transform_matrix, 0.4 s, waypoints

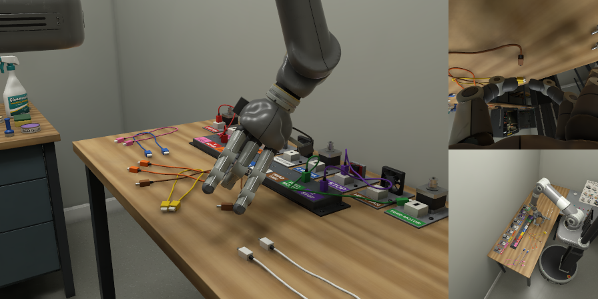R 377 -138 59, -48 29 -83, -65 -75 12, 19, tips 0 -22 158, 30 125 157, 0 20 160, -30 125 156. Base. Camera -84 -749 378, 57 76 -31, 80 -60 -1
matrix: 0.589 -0.649 -0.481 0.377 -0.593 -0.752 0.287 -0.138 -0.548 0.116 -0.828 0.059; gripper: 0.019; thumb: 0.000 -0.022 0.158; index: 0.030 0.125 0.157; middle: 0.000 0.020 0.160; ring: -0.030 0.125 0.156
base: 0.000 0.000 0.000

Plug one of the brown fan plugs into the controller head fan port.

matrix: 0.518 -0.632 -0.577 0.388 -0.567 -0.758 0.322 -0.146 -0.641 0.160 -0.751 0.008; ring: -0.030 0.125 0.157
